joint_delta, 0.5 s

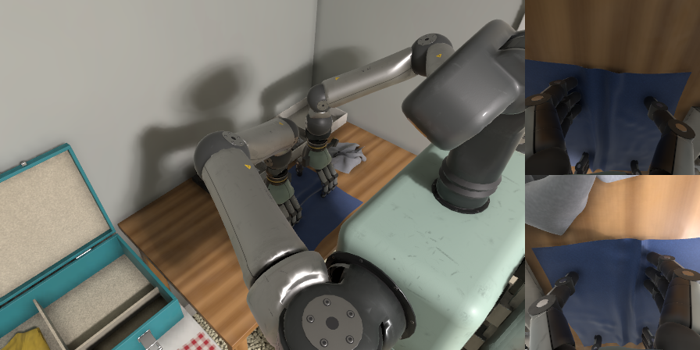R joints 97 48 -121 99 -64 1 -41, 512 -309 17, -1 0 -100, -100 -2 1, 100, tips 0 -61 144, 23 57 147, 0 57 147, -23 56 147. L joints 94 -16 -120 68 -62 15 -2, 501 -126 17, -1 0 -100, 100 2 -1, 95, tips 0 57 145, 23 -58 147, 0 -55 147, -23 -56 147. Torso joints 704. Base. Camera -14 406 886, 53 -49 -69, -70 -72 -3

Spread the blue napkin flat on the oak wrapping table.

R507504484515509498507509t500495500i500503499m500503500r500506499 L499503504517500487512515t500508499i500497499m500493500r500492500 B500500500
